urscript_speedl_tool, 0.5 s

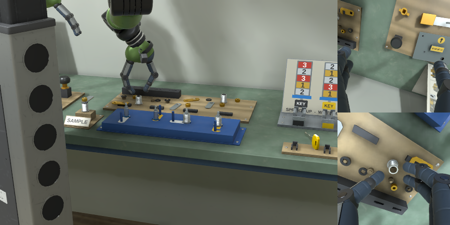R -102 497 1536, -6 100 -2, -95 -6 -32, 29, tips 0 -24 145, 12 23 147, -12 22 147. L -368 337 1614, 14 99 -2, -98 15 10, 126, tips 0 75 145, 12 -74 147, -12 -74 147. Base. Camera 552, -1 35 94, 100 1 0

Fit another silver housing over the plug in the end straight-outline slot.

speedl(in_tool([-0.004, -0.005, 0.042, 0.00, 0.00, 0.00]), a=5) # right
rq_move(196) # right
set_thumb([0.000, 0.000, 0.000]) # right
set_index([0.000, 0.000, 0.000]) # right
set_middle([0.000, 0.000, 0.000]) # right
speedl(in_tool([0.000, 0.000, 0.000, 0.00, 0.00, 0.00]), a=5) # left
rq_move(0) # left
set_thumb([0.000, 0.000, 0.000]) # left
set_index([0.000, 0.000, 0.000]) # left
set_middle([0.000, 0.000, 0.000]) # left
set_base([0.000, 0.000, 0.000])
